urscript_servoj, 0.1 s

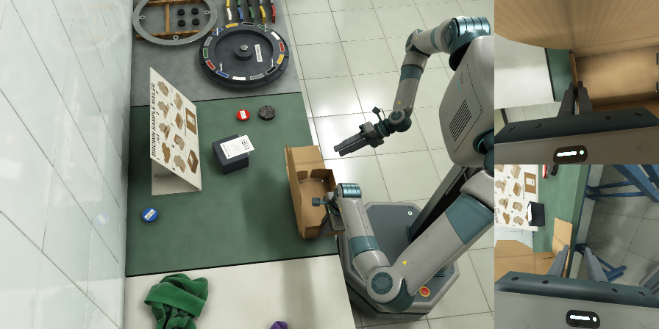R joints -4 47 -68 125 -44 -60 173, 373 -184 847, 80 17 -57, -56 -11 -82, 40. L joints 55 40 -95 118 43 -80 93, 467 175 870, 17 3 -98, 15 -99 0, 8. Torso joints 891. Base. Camera 716 864 2399, 1 -53 -85, -100 -2 0
servoj([-0.0678, 0.8235, -1.1902, 2.1736, -0.7662, -1.0445, 3.0149]) # right
rq_move(176) # right
servoj([0.9633, 0.6967, -1.6589, 2.0622, 0.7478, -1.4005, 1.6265]) # left
rq_move(239) # left
set_torso([0.891])
set_base([0.000, 0.000, 0.0000])

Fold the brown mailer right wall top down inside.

servoj([-0.0704, 0.8252, -1.1833, 2.1783, -0.7593, -1.0423, 3.0067]) # right
servoj([0.9557, 0.6938, -1.6631, 2.0581, 0.7331, -1.3979, 1.6338]) # left
rq_move(254) # left
set_torso([0.890])
set_base([0.000, 0.000, -0.0002])
